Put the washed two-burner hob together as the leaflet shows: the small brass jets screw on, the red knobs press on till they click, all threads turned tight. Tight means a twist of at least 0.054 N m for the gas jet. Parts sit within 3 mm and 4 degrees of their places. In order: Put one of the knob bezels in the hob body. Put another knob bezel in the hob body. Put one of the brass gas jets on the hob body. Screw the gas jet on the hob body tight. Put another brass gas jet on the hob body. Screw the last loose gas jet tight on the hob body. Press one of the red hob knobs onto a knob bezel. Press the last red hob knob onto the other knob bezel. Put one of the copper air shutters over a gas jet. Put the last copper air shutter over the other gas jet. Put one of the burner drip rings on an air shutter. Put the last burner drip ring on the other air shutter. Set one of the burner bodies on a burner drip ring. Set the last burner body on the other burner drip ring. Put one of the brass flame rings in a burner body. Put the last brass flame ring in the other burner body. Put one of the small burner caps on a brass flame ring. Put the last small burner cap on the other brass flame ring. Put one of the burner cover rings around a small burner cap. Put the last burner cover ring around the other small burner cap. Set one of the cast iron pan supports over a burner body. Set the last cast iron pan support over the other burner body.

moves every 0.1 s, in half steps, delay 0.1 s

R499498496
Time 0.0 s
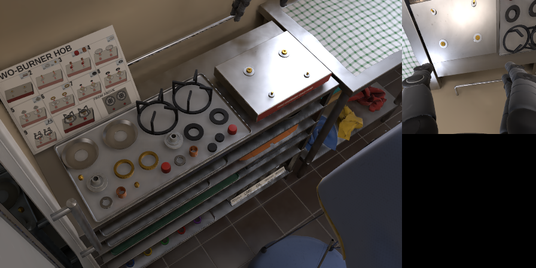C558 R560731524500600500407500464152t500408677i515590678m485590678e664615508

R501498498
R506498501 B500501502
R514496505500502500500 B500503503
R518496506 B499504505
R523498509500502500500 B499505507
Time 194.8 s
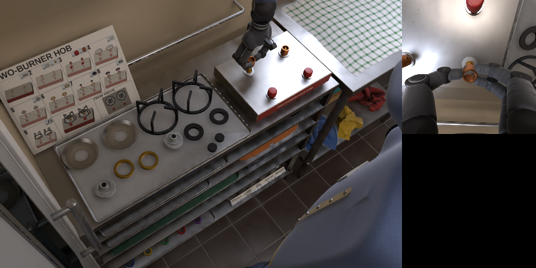C558 R558777504500600500418500443019t500478658i515519660m485521660e659652500

R499496496500502500500
hold
hold
hold
hold
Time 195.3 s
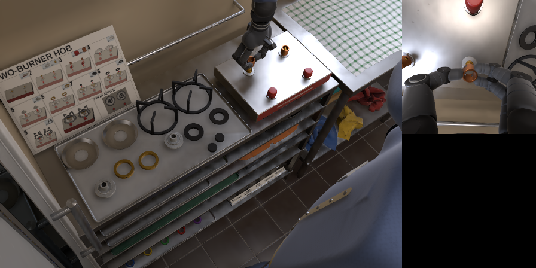C558 R558777504500600500417500444019t500478658i515519660m485521660e659652500

R501506496
R501516496
R501522496t500505499m500492496
R499522496
R500518498
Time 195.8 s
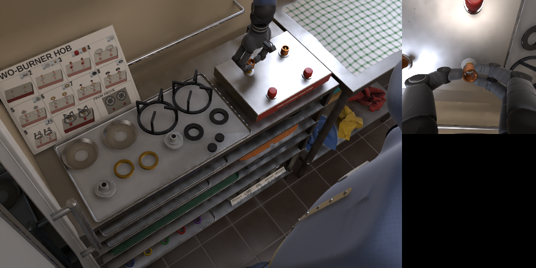C558 R558779504500600500417500444019t500478658i515519660m485520660e658653500

R501516498
R501512498
R501510496
R499506496
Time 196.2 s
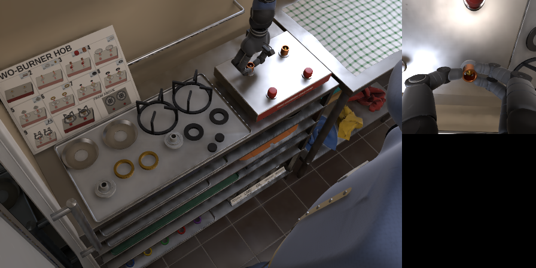C558 R558784504500600500417500444020t500477659i515519660m485520660e657656501

R499504496
hold
hold
Rt500504498i500496498m500495497
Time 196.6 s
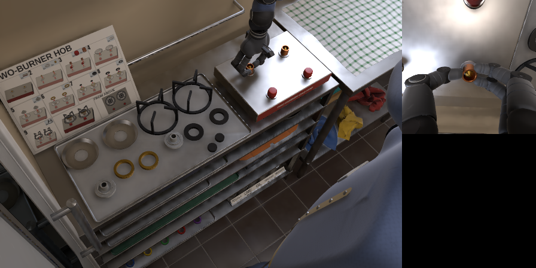C558 R558786504500600500417500444020t500477659i515519660m485520660e657656501

Rt500501499i500499499m500498499
Rt500499500i500501500m500501500
Rt500498500i500502500m500502500
Rt500497500i500504500m500504500
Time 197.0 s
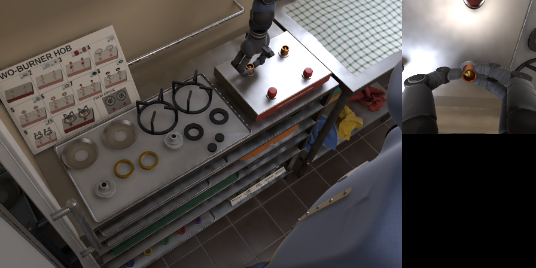C558 R558786504500600500417500444022t500476659i515519660m485521660e657656501

Rt500496500i500504500m500504500
hold
Rt500499500i500503500m500502500
hold
Ri500502500
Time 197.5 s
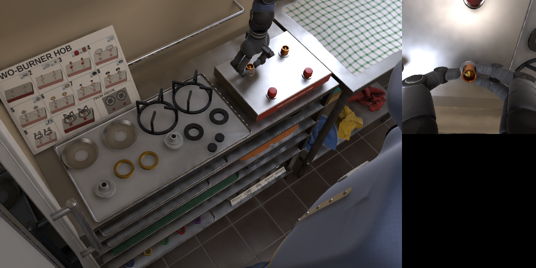C558 R558786504500600500417500444029t500472659i515523660m485525660e657656501

hold
hold
R501476498
R501456498e505480497
R500446498
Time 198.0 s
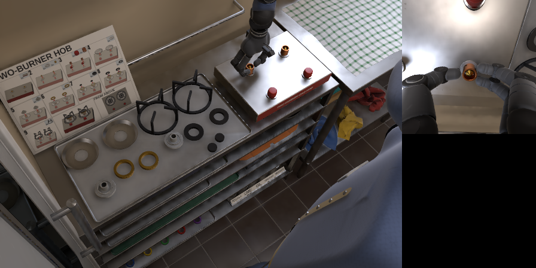C558 R558785504500600500417500444030t500472659i515526660m485525660e658656501

R499450496
R499468496
R500488498
hold
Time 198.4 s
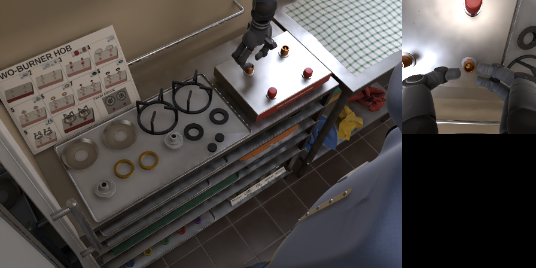C558 R558775504500600500417500444031t500472659i515526660m485525660e660652500

R500496498
hold
hold
hold
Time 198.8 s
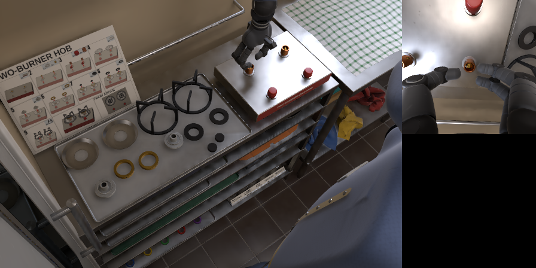C558 R558775504500600500417500444031t500472659i515526660m485525660e659651500

R499496496
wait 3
Rt500498503i500503503m500503503
Rt500486513i500516513m500516513
Rt500465520i500540520m500540520
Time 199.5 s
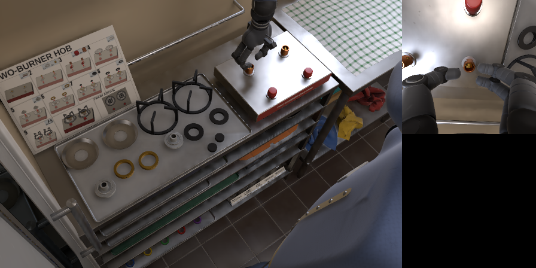C558 R558775504500600500417500444033t500471661i515527662m485527662e659651500

Rt500449516i500550516m500550516
Rt500451505i500544506m500544506
hold
Rt500485497i500515497m500515497
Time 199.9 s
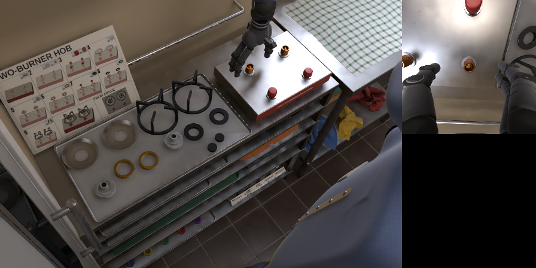C558 R558775504500600500417500444141t500417679i515580680m485580681e659651500

hold
hold
R494490491500498500500t500509500i500492500m500492500
R484486485500496500500t500512500i500488500m500488500
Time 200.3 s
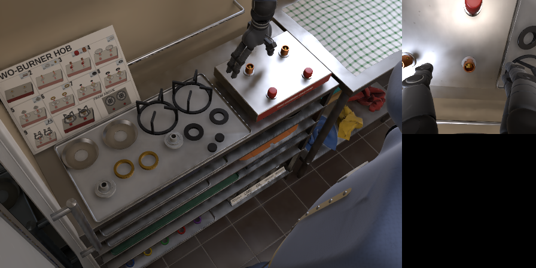C558 R558775504500600500417500444152t500408677i515590678m485590678e659651500

R465482473500494500500t500511500i500489500m500489500
R445482460500492500500t500499500i500501500m500501500
R426480448502490500500t500503501i500499501m500499501e424484508
R414482440500490500500t500501499i500497499m500498499e411484507
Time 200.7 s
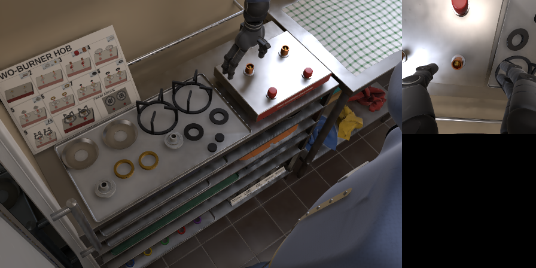C558 R550772498500600500420500440140t500418677i515580679m485580679e653650501

R409482437500490500500i500497499m500497499e404490504
R410486435500490500500t500502499i500498499m500498499e408492501
R411486437500490500500t500504501i500499501m500499501
R411488437500490500500t500502500i500499500m500499500
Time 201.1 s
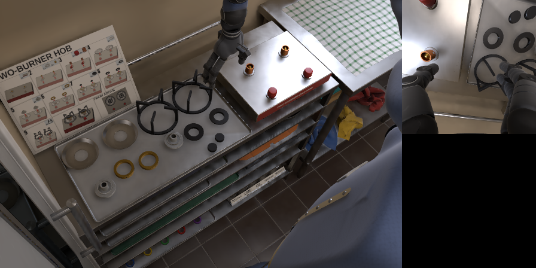C558 R533770487500600500424500435134t500421677i515577678m485577678e633646502

R409490437500490502500t500502501i500496501m500497501
R409494437499490502500t500506501i500493501m500493501e402498486
R409494439499490502500t500501500i500499500m500499500
R407492440500490500500t500498499i500503499m500502499
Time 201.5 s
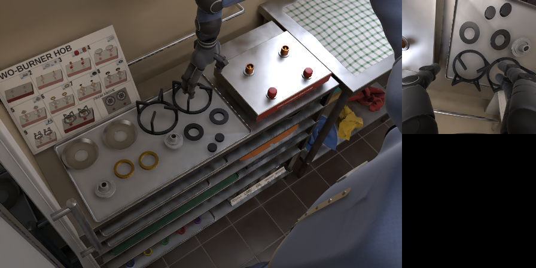C558 R511768473500600500430500429124t500426678i515572679m485572679e612645500

R409496437500490500500
R407498438500490502500e403504472
R408502442500490502500e404504467
R406502442500490502500e403508464
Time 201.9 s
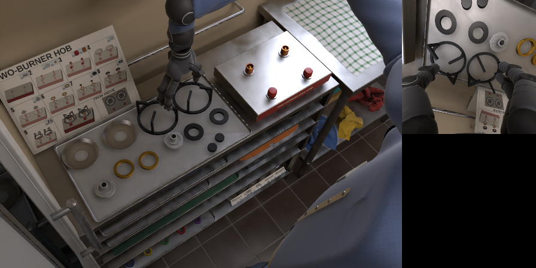C558 R495768462500600500434500424130t500423677i515576678m485575678e590645495

R406506442500490500500e404514461
R406508442500490502500e405514457
R406512444500492502500e409516454
R407516446500490502500
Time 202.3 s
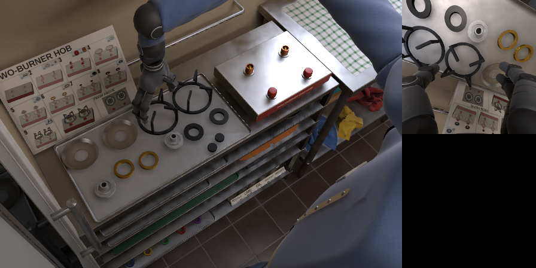C558 R472770449501600500441500419131t500422677i515576678m485576678e569646486

R408524450500490502500
R409530454500490502500
R413542463502490501500
R419554472502490501500e425542444
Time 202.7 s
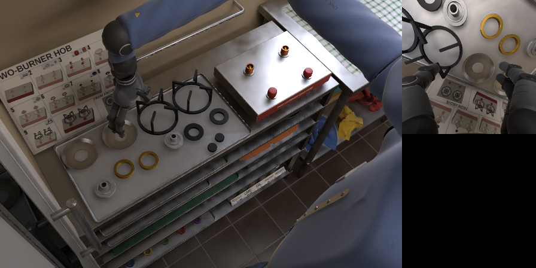C558 R452776440501600499447500415131t500422677i515576678m485576678e551651475

R441558487500490502500e447536457
R465552498500492502500e467536473
R487538505501494504500
R497522503501496504500
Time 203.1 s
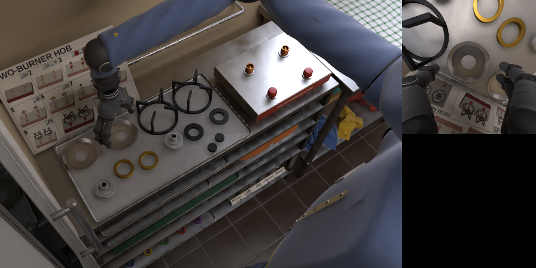C558 R441788438501600499452500412131t500422677i515576678m485576678e538659465

R502512500
hold
R499498496502500500500
hold
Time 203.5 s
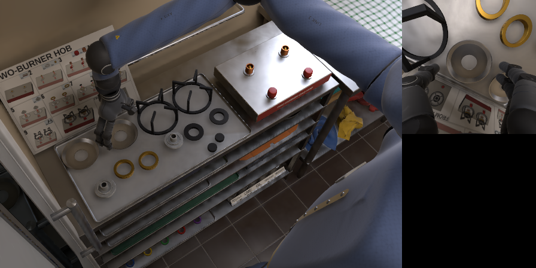C558 R441790438500600499454499411131t500422677i515576678m485576678e538661465

hold
hold
hold
R502498500
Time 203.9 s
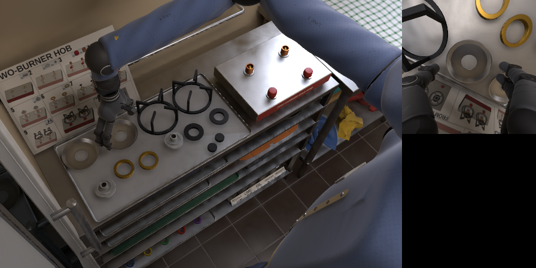C558 R441790438500600500454500411131t500422677i515576678m485576678e538661465

hold
hold
hold
R501510496
R503522495
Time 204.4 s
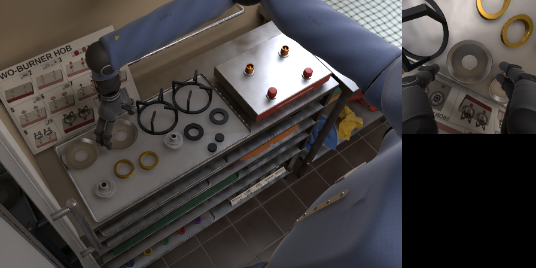C558 R441790438500600500454500411131t500422677i515576678m485576678e538661465

R503530495
R501526496
R501522496
R501516496
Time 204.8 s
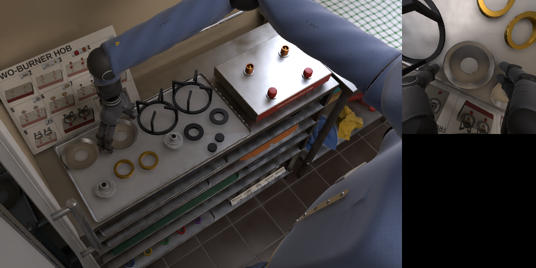C558 R442797438500600500454500411131t500422677i515576678m485576678e537665465

R501510496
R501506496
hold
hold
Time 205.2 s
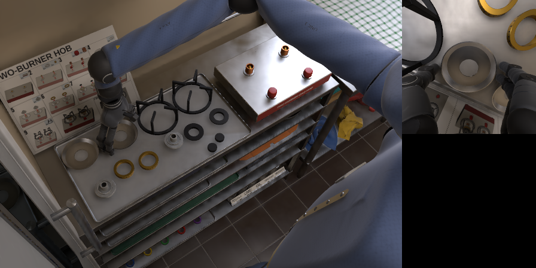C558 R442799438500600500454500411131t500422677i515576678m485576678e537667464

R500498498t500506500i500496500m500496500
Ri500495500m500495500
Ri500495500m500495500
Rt500502500i500495500m500495500
Ri500495500m500495500
Rt500502500i500495500m500495500
Rt500499500i500499500m500499500
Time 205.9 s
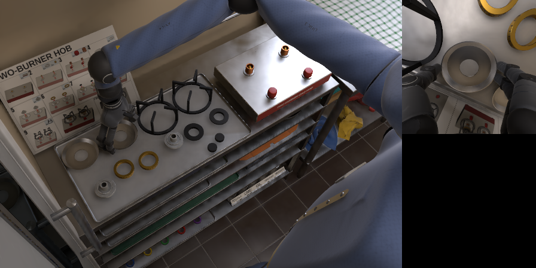C558 R442799438500600500454500411119t500428677i515569678m485569678e537667464

Rt500502501i500498501m500498501
Rt500506501i500496501m500496501
Rt500509501i500494501m500494501
hold
R501492498t500509501i500493501m500493501
R501486498
R500478498i500492500m500493500
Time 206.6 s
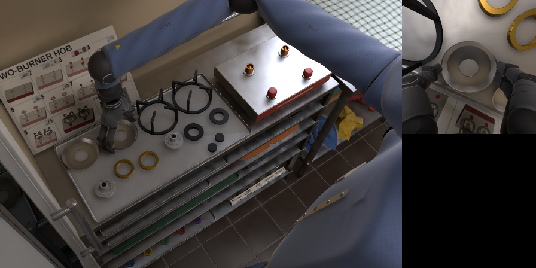C558 R442799438500600500454500411116t500429677i515568678m485568678e537667464

R499472496i500493500
R499468496
R501472496e498482500
R501482498
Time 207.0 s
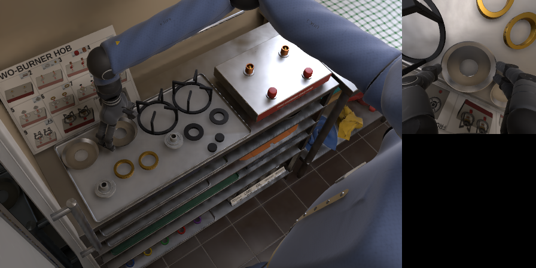C558 R442794438500600500454500411115t500429677i515567678m485567678e538664465

hold
hold
hold
R500486498
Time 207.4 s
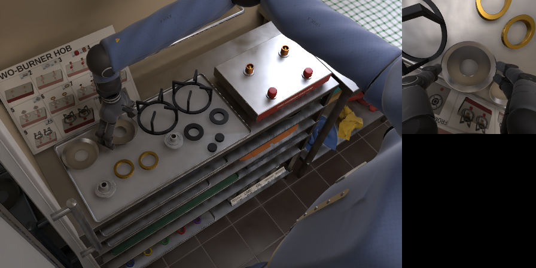C558 R442792438500600500454500411115t500429677i515567678m485567678e538662465

R502472500500502500500
R509450504500504500500
R523434509500506500500
R542422521500508500500
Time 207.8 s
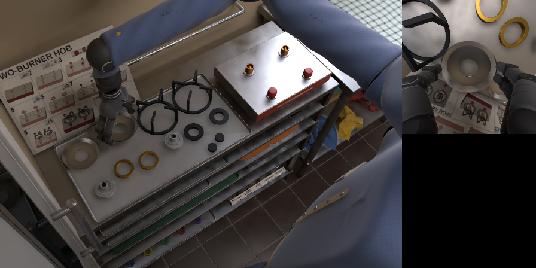C558 R442787438500600500452500412115t500429677i515567678m485567678e539659466

R561422533500508500500e560454545
R576430543500508498500e574452550
R586442549500508498500e580460551
R590456550500508498500e584476552
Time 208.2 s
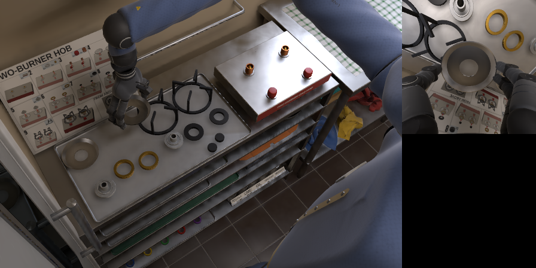C558 R456771447499600500447500415115t500429677i515567678m485567678e552649476

R593462552500508498500e588482551
R595470555500508498500e592486548
R597476555500508498500e597484545
R597480555500508498500e596490541
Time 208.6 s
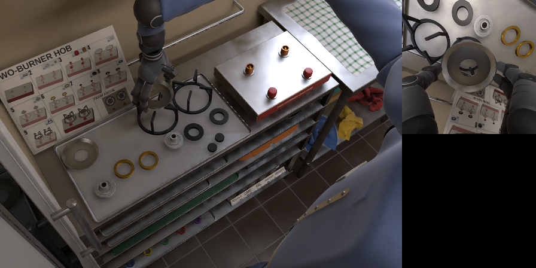C558 R476764458499600501442500418115t500429677i515567678m485567678e572643487

R597484555500508498500e600492538
R598486557500508498500e603496535
R597490555500506498500e600500530
R597492555500506498500e599504526
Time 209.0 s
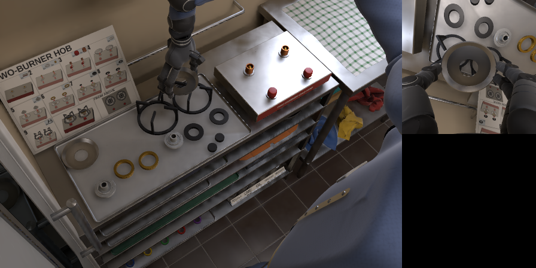C558 R496761471499600500438500422115t500429677i515567678m485567678e594641495

R597492555500508498500e600502521
R597494555500508498500e599506518
R597496555500508498500e602508515
R597500555500508498500e601510511
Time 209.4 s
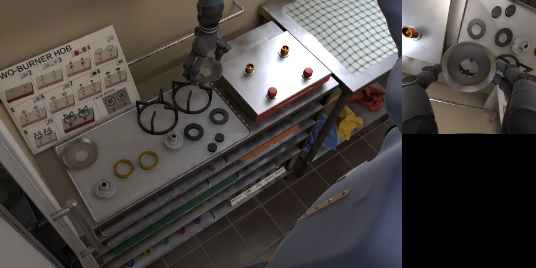C558 R517760483499600500434499425115t500429677i515567678m485567678e616641500

R597502555500508498500e602508506
R597502555502508500500e597510501
R597502555502508500500e600514499
R597504555500508498500e596514496
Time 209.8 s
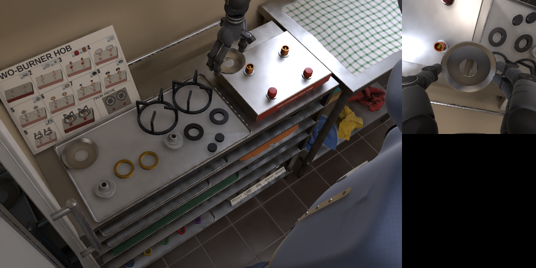C558 R538761495499600500429499429115t500429677i515567678m485567678e638642501

R597506553500508498500
R595506555502508500500
R595508555502506500500
R595508555501508498500e583518484
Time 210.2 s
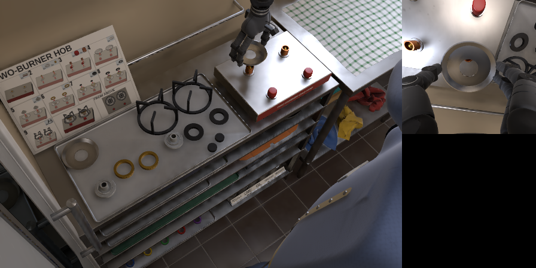C558 R558763507499600500426499433115t500429677i515567678m485567678e659645499

R597510555500508498500e580514481
R595512553500508500500
R595514553502508500500
R595516553501508498500
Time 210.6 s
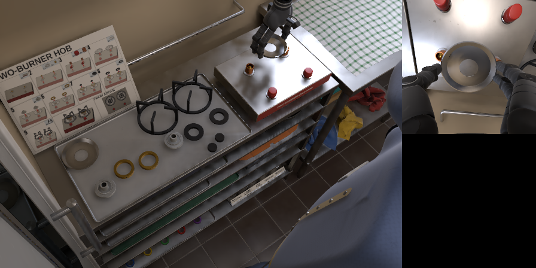C558 R578767519499600499422499437115t500429677i515567678m485567678e677649495

R588522549501508498500e557520480
R559534533502508500500
R528542514502508500500
R509538502
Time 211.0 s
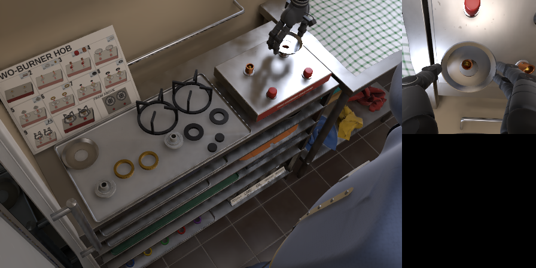C558 R593772528499600499419499441115t500429677i515567678m485567678e690654491

R501524498
R499508496502502500500
hold
hold
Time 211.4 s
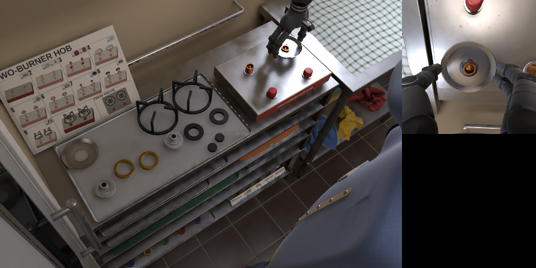C558 R595778529500600500418500443115t500429677i515567678m485567678e689656491

hold
hold
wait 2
R497496497
hold
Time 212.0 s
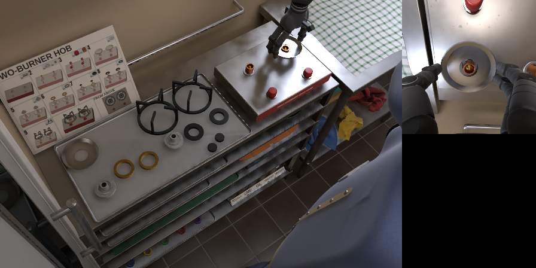C558 R595778529500600500417500444115t500429677i515567678m485567678e689656491

hold
hold
R501504496
R501512496
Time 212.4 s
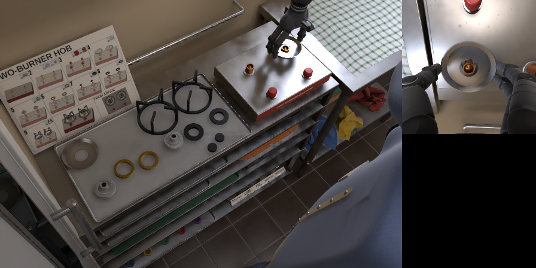C558 R594778529500600500417500444115t500429677i515567678m485567678e689656491

R501516496
R501514498
R501514498
R501512496
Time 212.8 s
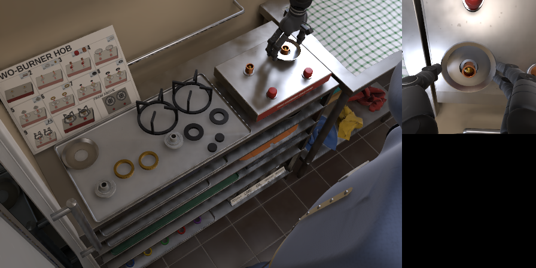C558 R594782529500600500417500444115t500429677i515567678m485567678e688657492

R499508496
R499504496
R499502496t500510501i500492501m500493501
hold
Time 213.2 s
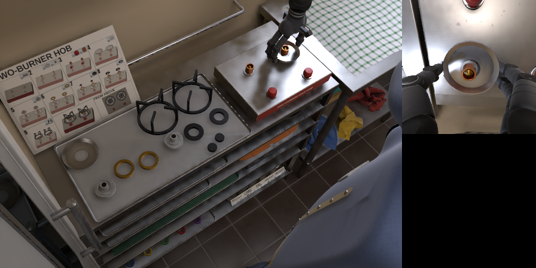C558 R594785528500600500417500444111t500431677i515565678m485564678e688658492

hold
hold
R502496500
R504496499t500506500i500495500
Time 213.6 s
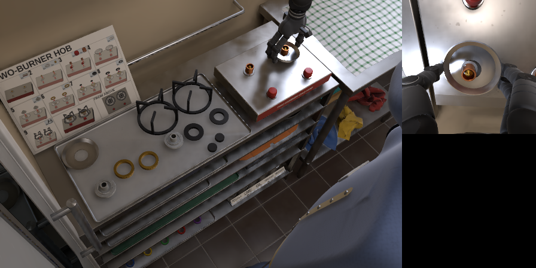C558 R594785528500600500417500444108t500433677i515564678m485563678e688658492

Rt500502500i500498500m500498500
Rt500499500i500501500m500501500
Rt500498500i500503500m500502500
Rt500496500i500504500m500504500
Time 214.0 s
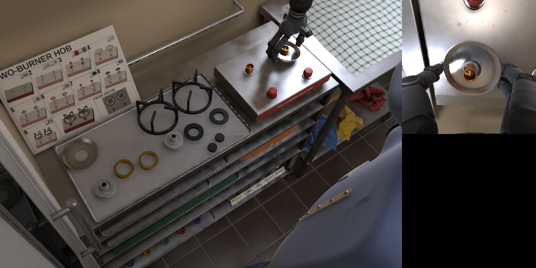C558 R595785529500600500417500444110t500431677i515564678m485564678e688658492

Rt500496500i500505500m500505500
Rt500493500i500507500m500509500
Ri500506500
Rt500498500
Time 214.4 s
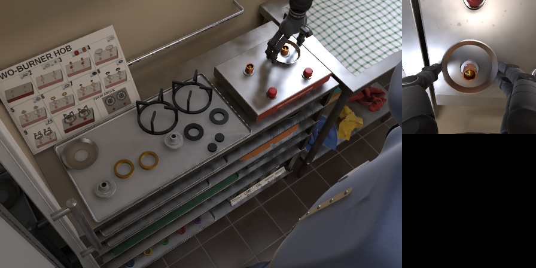C558 R595785529500600500417500444123t500425677i515571678m485571679e688658492

Rt500500499
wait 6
R501496498
hold
hold
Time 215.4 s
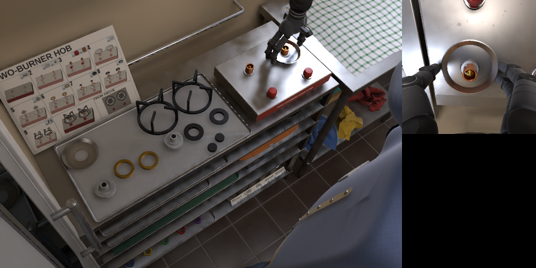C558 R595785529500600500417500444126t500425676i515573678m485573679e688658492

hold
R499486496e500492500
R497474495
R480462484
R458458471t500498500i500503499m500503499
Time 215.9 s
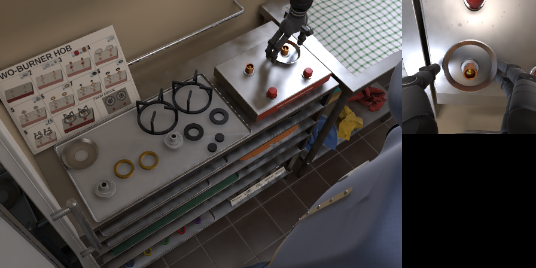C558 R595783529500600500417500444126t500424676i515573678m485573679e689657492

R432462457500494500500
R413470445500488500500i500502500e431478523
R401478437500480500500i500501500m500501500
R399480438500472500500
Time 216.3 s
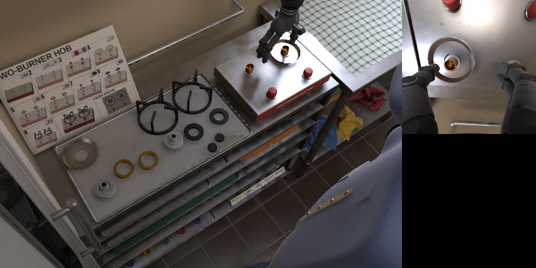C558 R582776521500600500420500440131t500423676i515576678m485576678e680653495

R401486437498466500500
R401486437498464500500e408484520
R402488435500464500500e403482517
R403488437500466500500e402482513
